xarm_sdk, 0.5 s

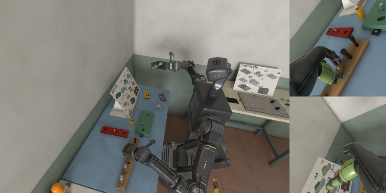R 455 -361 1183, 93 20 -31, 15 -97 -18, 96, tips 15 -12 123, 21 106 124, 4 106 125, -13 107 122, -28 104 102. L 475 326 896, 5 -2 -100, -84 54 -5, 24, tips 15 -27 124, 24 -66 125, 7 -67 125, -10 -40 66, -22 -39 60. Base. Camera 363 718 1758, 10 -75 -66, -98 -18 6
right.set_servo_cartesian([454.9, -360.8, 1182.9, -149.5, -69.0, -20.0])
right.set_gripper_position(850)
right.move_thumb(15.0, -12.0, 123.1)
right.move_index(21.1, 105.6, 124.2)
right.move_middle(4.0, 106.3, 125.3)
right.move_ring(-12.5, 106.7, 121.6)
right.move_little(-28.1, 104.4, 102.2)
left.set_servo_cartesian([475.2, 326.2, 896.3, -177.2, 0.6, -123.0])
left.set_gripper_position(217)
left.move_thumb(15.0, -27.1, 124.0)
left.move_index(23.5, -66.2, 125.3)
left.move_middle(6.6, -66.8, 124.8)
left.move_ring(-10.1, -40.1, 65.8)
left.move_little(-21.7, -38.7, 59.8)
base.move(0.0, 0.0, 0.0)

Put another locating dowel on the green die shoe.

right.set_servo_cartesian([454.8, -360.7, 1183.0, -149.4, -69.0, -20.1])
left.set_servo_cartesian([472.3, 326.3, 895.3, -177.1, 0.6, -123.0])
left.set_gripper_position(83)
left.move_thumb(15.1, -33.1, 124.0)
left.move_index(23.6, -56.1, 125.4)
left.move_middle(6.6, -58.7, 124.9)
left.move_ring(-10.3, -40.6, 65.0)
left.move_little(-21.4, -38.6, 59.9)
base.move(0.0, -0.1, 0.0)
